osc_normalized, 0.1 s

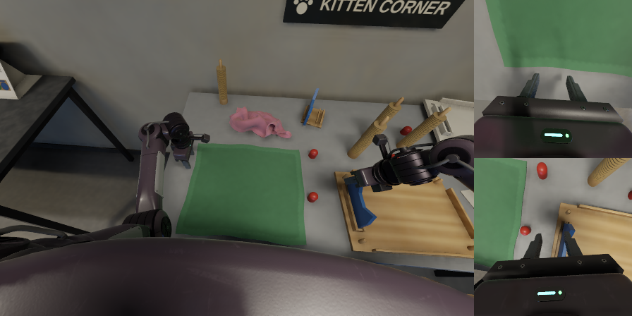R 426 -353 160, 30 3 -95, 29 -96 6, 45. L 510 239 50, 0 0 -100, -100 0 0, 55. Base. Camera 122 5 729, 52 5 -85, 10 -100 0

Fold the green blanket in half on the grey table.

[0.051, 0.049, -0.011, -0.024, 0.022, 0.088, 0.19, 0.026, -0.012, 0.002, 0.004, 0.002, 0.013, 0.06, 0.000, 0.000, 0.000]
